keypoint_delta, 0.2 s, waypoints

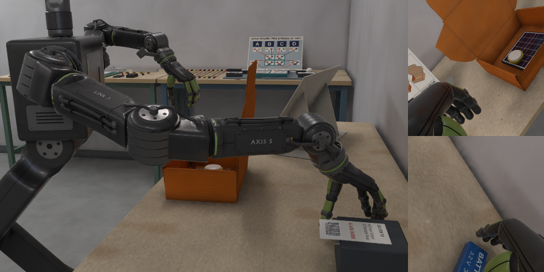R 291 398 830, 0 100 1, 94 0 34, 96, tips 15 -12 123, 21 105 124, 4 106 125, -13 107 122, -28 102 104. L -82 257 1431, 1 100 0, -84 0 54, 46, tips 15 -16 124, 21 -77 125, 4 -77 125, -13 -77 121, -28 -80 110. Base. Camera 434, -1 25 97, 100 2 0

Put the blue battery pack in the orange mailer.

R500522500500500500500500500t500501500i500501500m500500500r500499500l499503498 L500500500504500498496500502t500501500i500499500m500501500r500500500l500499499 B500500500
